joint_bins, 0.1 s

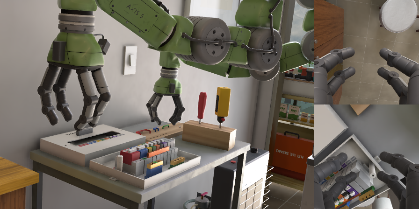R joints -22 -13 64 50 135 128 -77, 474 -37 958, 0 1 -100, -60 -80 0, 50, tips 19 -38 147, 18 29 147, -18 26 147, -18 -26 147. L joints 74 1 82 35 108 162 40, 207 643 1125, 0 -1 -100, -99 -11 0, 39, tips 18 28 146, 18 -27 146, -18 -27 146, -18 28 147. Torso joints 836. Base. Camera -324 1145 1313, 57 -80 -21, -80 -59 8

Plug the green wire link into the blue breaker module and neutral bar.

137 136 122 125 128 125 138 60 128 130 128 128 127 128 128 130 128 128 126 128 128 128 128 128 128 128 128 78 128 128 128 128 128 128 128 128 128 128 128 128 128 128 128 128
